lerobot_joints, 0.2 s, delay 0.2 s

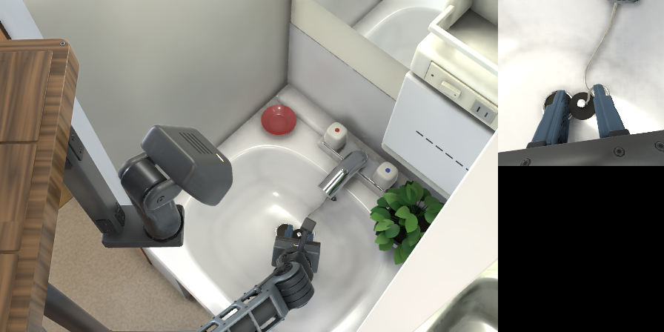R joints 10 -2 -49 82 -144 50 -57, 623 402 658, 13 70 -70, 98 -18 0, 33. Torso joints 432. Camera 551 -43 1930, -3 44 -90, 100 -1 -3
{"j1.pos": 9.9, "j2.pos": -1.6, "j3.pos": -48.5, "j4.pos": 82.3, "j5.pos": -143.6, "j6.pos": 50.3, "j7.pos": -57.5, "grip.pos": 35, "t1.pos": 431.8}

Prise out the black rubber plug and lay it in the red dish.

{"j1.pos": 9.9, "j2.pos": -2.3, "j3.pos": -48.1, "j4.pos": 85.4, "j5.pos": -145.2, "j6.pos": 53.3, "j7.pos": -55.6, "grip.pos": 0, "t1.pos": 431.7}
